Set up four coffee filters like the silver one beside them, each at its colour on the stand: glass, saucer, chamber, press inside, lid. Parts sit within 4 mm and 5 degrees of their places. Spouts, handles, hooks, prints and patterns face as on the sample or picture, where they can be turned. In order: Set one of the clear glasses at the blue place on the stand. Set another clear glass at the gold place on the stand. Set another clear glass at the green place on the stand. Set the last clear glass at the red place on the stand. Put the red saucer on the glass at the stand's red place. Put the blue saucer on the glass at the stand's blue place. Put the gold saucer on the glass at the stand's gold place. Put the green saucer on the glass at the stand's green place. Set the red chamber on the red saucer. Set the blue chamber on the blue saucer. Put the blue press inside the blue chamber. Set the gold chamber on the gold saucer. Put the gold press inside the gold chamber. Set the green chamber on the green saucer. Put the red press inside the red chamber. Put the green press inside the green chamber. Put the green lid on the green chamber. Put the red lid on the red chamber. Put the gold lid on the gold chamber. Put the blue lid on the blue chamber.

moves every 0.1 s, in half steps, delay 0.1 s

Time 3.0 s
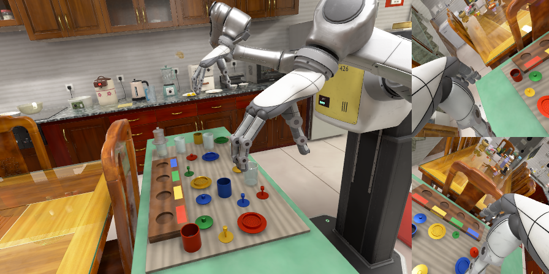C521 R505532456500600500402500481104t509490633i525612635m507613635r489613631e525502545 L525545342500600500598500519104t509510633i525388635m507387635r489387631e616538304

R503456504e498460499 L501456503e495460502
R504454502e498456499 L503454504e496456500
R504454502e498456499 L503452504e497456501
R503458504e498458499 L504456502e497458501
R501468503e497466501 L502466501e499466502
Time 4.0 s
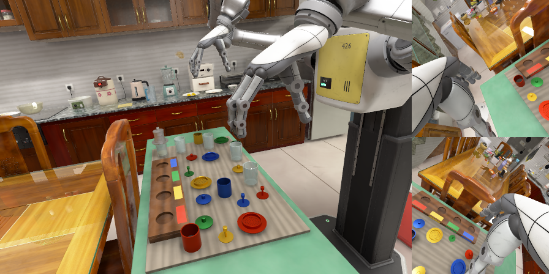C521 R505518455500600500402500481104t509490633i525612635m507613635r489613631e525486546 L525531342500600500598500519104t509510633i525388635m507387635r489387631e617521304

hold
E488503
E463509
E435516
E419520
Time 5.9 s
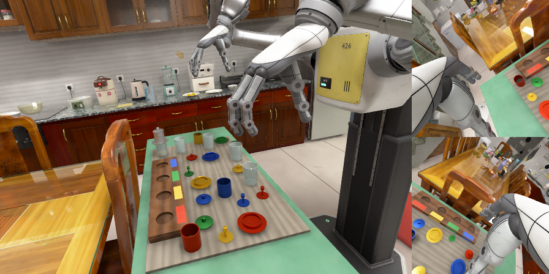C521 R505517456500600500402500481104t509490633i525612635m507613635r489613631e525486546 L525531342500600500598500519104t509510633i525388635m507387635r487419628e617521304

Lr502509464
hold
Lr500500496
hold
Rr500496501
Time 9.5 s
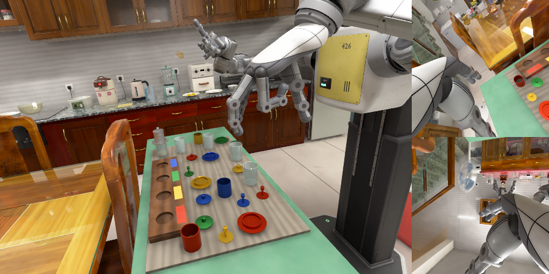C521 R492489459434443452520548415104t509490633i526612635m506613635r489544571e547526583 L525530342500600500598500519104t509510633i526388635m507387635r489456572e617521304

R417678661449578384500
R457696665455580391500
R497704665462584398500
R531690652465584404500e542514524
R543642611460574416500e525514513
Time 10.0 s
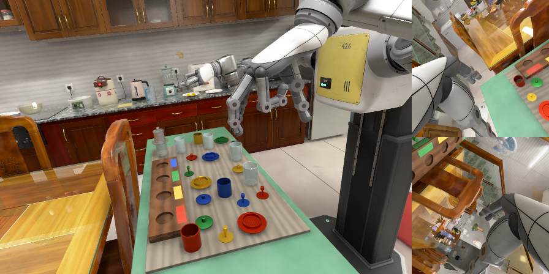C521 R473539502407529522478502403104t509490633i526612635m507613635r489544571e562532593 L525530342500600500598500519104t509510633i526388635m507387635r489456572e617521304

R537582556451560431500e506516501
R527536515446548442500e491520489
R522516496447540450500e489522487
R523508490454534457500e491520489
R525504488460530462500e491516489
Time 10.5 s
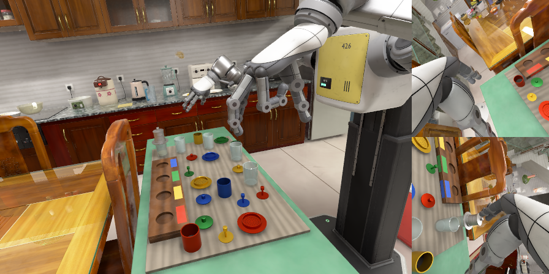C521 R483563517459586530432493427104t509490633i526612635m506613635r489544571e566536594 L525531342500600500598500519104t509510633i526388635m507387635r489456572e617521304

R527500487465526466500e493514491
R525498486471520471500e493512491
R521496488477516474500e493508493
R517496490482512480500e495508493
R515496491487510485500e496508496
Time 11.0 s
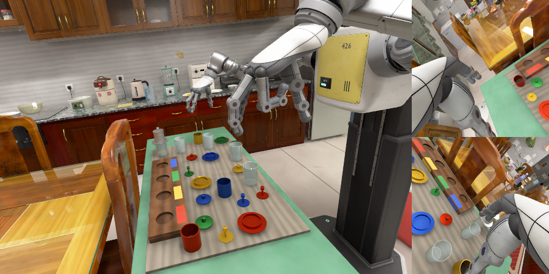C521 R490564513492599507416497446104t509490633i526612635m506613635r489544571e565539593 L525530342500600500598500519104t509510633i526388635m507387635r489456572e617521304

R511496495491506491500
R506496499
hold
hold
hold
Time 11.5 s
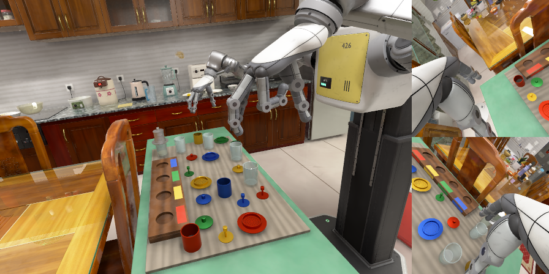C521 R492564511500600500413500450104t509490633i526612635m506613635r489544571e565540593 L525530342500600500598500519104t509510633i526388635m507387635r489456572e617521304

hold
hold
R504498502
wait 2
R502496500t500502501i500499500 L502496500t500498501i500501500
R502490500t501506501i500496501m500496500 L502488504t501494501i500504501m500504500
R502486500t501509501i500493500m500493500 L501480510t501491501i500507501m500507500
R502488500t502510500i500491500m500490500 L497486528500502500500t502490500i500510500m500510500
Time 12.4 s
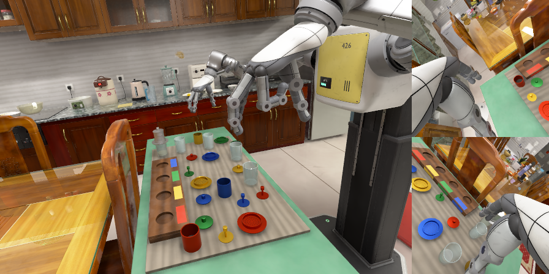C521 R493563511500600500413500450103t509492633i526610635m506612635r489544571e565540593 L525530342500600500598500519103t509508633i526389635m507388635r489456572e616521304

Rt501507500i500490500m500489500 L491498549500504500500t501493500i500511500m500511500
R502510502i500496500m500495500 L487516573500508500500i500508499m500505500
R502526502t500502499i500495500m500495500 L483530589500510500500t500498499i500503500m500505500
R502542502m500496500 L482542599500514500500i500502500m500504500
R502552500t501504500i500497500 L482546601500516500500t501496500
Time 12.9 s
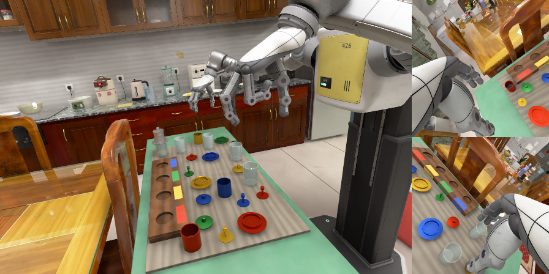C521 R493564511500600500413500450081t511502634i526599636m506600635r489544571e565540593 L522531357500600500599500514080t511498634i526403635m506401635r489456572e605523307

R502564500t500509500i500496500m500496500r500500499 L482548599502516500500t500493500i500505500m500503500r500500499
R504572500t500499500i500499500m500499500r501500500 L484548599502518502500t500501500i500501500m500501500
R504572500500500500500t500499500r500500501 L486548599502518502500t500501500
R504564500r500500501 L488550599500520500500t500501500i500498500
R502554500i500501500 L490550598500520500500r500500501
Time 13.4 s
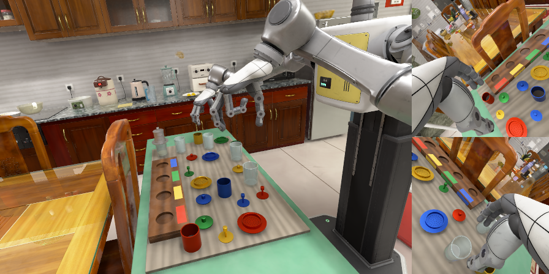C521 R493581511500600500414500450073t511506634i526595636m506595635r490544571e570550592 L517544383500600500600500499073t511495634i526406636m506405635r489456571e588534317

R502542500 L494550598502520500500
R502530500 L498550598502520502500
R502518500 L500548599502522502500
R504508498 L504548599500522500500
L506548599502520500500
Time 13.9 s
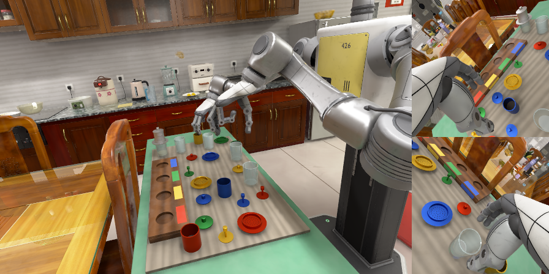C521 R493592512500600500413500450073t511506634i526596636m506595635r489544572e572556590 L515558409500600500598500480073t511494634i526405636m506405635r489456572e574544331

R502498498 L510548600502520500500
L512548598502520500500
L514548598500520500500
L518548598502518502500
L518548596502518502500
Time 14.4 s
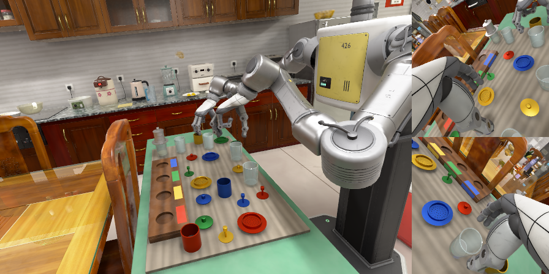C521 R493592512500600500413500450073t511506634i526596636m506595635r489544572e573556590 L517571436500600499593499463073t511494634i526405636m506405635r489456572e564554348

L520548597502518500500
L518550596502516500500
L519550592502514500500
L516546580500512500500
L514540564500510502500
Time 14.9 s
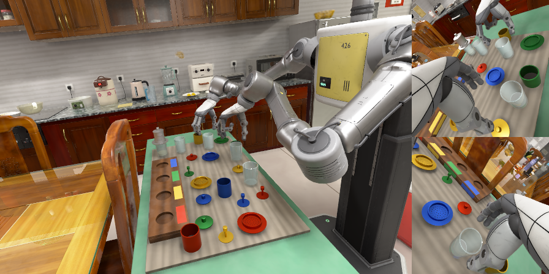C521 R493592512500600500413500450073t511506634i526596636m506595635r489544572e572556590 L521584462500600500586500449073t511494634i526405636m506405635r489456572e560563367

L510530543502506502500
L508522525502504500500
L503510510
Le496498500
L502498498
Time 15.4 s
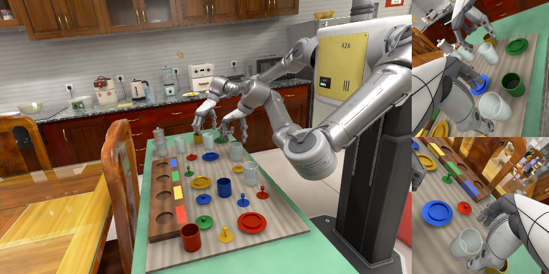C521 R493592512500600500414500450073t511506634i526596636m506595635r489544572e572556590 L523592473500600500583500444073t511494634i526405636m506405635r489456572e559567375

hold
hold
hold
L504498496
R502498496
hold
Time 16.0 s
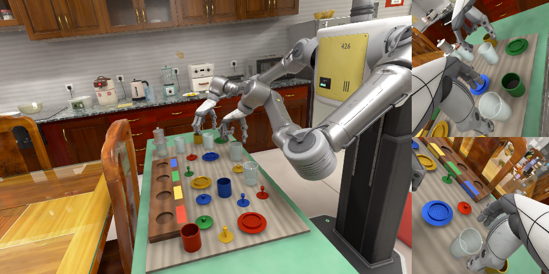C521 R493592512500600500413500450073t511506634i526596636m506595635r489544572e572556590 L523592473500600500583500444073t511494634i526405636m506405635r489456572e559567375

hold
hold
R504512498t500502500i500497500m500497500 L502512498t500498500i500503500m500503500
R504528498t501505500i500493500m500493500 L504528498t501495500i500506500m500507500
R502538498t501509500i500490500m500490500 L504538498t501492500i500509500m500510500
R500536498t502510500i500490500m500489500 L502538498t502490500i500511500m500511500
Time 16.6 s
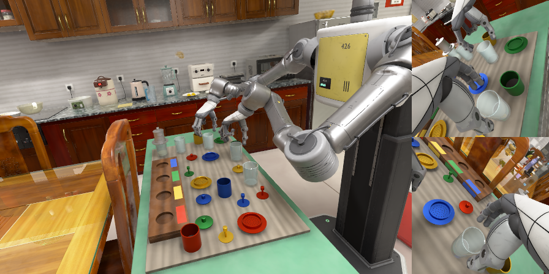C521 R493595511500600500414500450068t512508634i526592636m506592635r489544572e573558590 L523595473500600500583500444068t512492634i526408636m506408635r489456572e560568374

R502528498t502510500i500490500m500490500 L502530498t502490500i500511500m500510500
R504518498t502509500i500495500m500495500 L502518498t502491500i500505500m500505500
Rt500499500i500499500m501500500 L502508498t500501500i500501500m501500500
Rt500503499i499498499m500498499r500500499 Lt500496499i500503499m500502499r500500499
R500504500t500509499i499494499m500495499r500500497 Lt500491499i499506499m500505499r500500497
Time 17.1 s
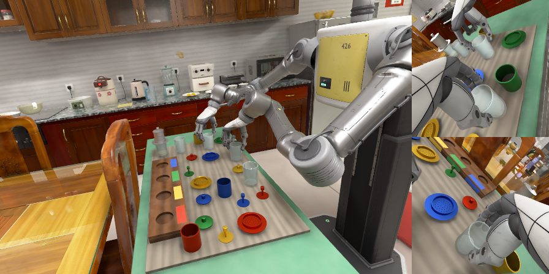C521 R493601511500600500414500450048t513518634i526582636m506581635r489544572e575562588 L523601473500600500583500444049t513483634i526418636m507419635r489456572e563571374

Rt501513498i499493499m500493498 Lt501486498i499507499m500507498
R502498498t500513498m500495499r500500497 Lt501487498m500505499r500500497
R502490498t501515498i500492499m500493499r500500497 L500490496t501485498i499508499m500507499r500500497
R500480498t501514498r500500497 L495478493t501486498i499509499r500500497
R495468493t501514498r500500497 L480470480500498500500t501486498r500500497
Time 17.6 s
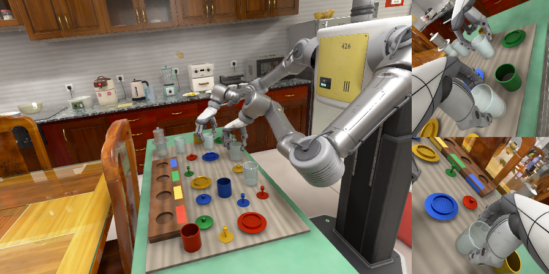C521 R493602511500600500414500450046t513518634i526581635m507580635r489544568e575562588 L523601473500600500583500444046t513482634i526419635m507420635r489456568e563571374

R487462487t501514498r500501497 L464468462t501485498r500499497e489470473
R475460473t501515498r500501497 L445472446500494500500t501485498i499508499r500499497e490464461
R460464460500498500500t501515498r500501497 L430476435502492500500t501485498r500499497
R449472451500496500500t501515498r500501497 L425480430502492500500t501485498m500507498r500499497
R441478446500496500500t501515498 L423484428500492502500t501485498
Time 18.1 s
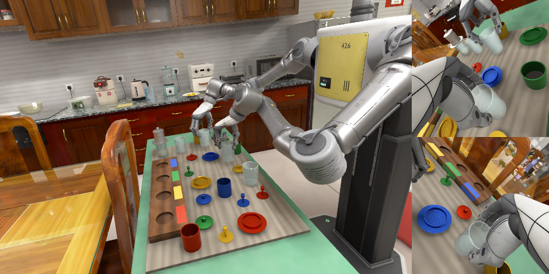C521 R487594506500600500414500449046t513518634i526580635m507579635r489545563e566559585 L511595462500600500585500447046t513482634i526419636m507420635r489455563e561564366

R439484444500496502500t501514498r500501499 L423486428500490502500t501485498r500499499
R437486443500494502500t501514498r500501499 L425488428500490502500t501485498r500499499
R437490443500494502500t501514498 L425488430500490502500t501485498
R438490441500496502500t501515498 L423488428500488502500t501485498
R440494442500496502500t501515498 L423490428500488500500t501485498e489470485
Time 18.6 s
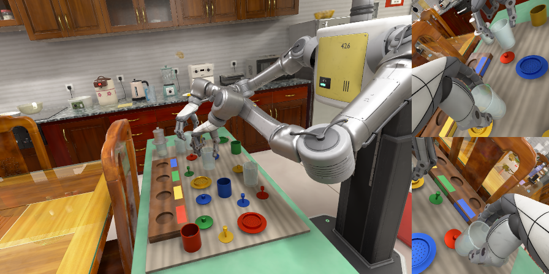C521 R470590492501600500416501445046t513518634i526580635m507579635r489546560e550559570 L490592444500600500589500454046t513482634i526419636m507420635r489454560e560558358

R438494441500494502500t501514498 L425492428500490500500t501485498e489470489
R437496443t501514498 L423490430500490502500t501485498e488472495
R439496444500496502500t501514498 L425492430500490502500t501485498e488476501
R443500446500496502500t501515498 L425494428500490502500t501485498e485476505
R447500450t501515498 L429496430500492502500t501485498
